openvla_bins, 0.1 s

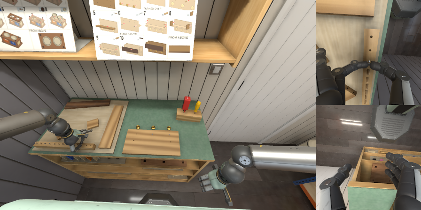R 288 420 616, 0 69 73, -99 10 -10, 83, tips 0 -51 145, 23 50 147, 0 50 146, -23 50 147. L -495 257 745, 0 66 75, -5 75 -66, 2, tips 0 12 129, 23 -98 133, 0 -8 130, -23 -98 133. Base. Head 2 47. Camera 1640, 0 -68 -73

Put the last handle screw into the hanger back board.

128 128 128 128 128 128 169 128 128 128 128 128 128 128 128 128 128 128 128 128 128 128 128 128 128 0 128 128 128 128 129 129 128 128 128 128 129 129 128 128 128 128 128
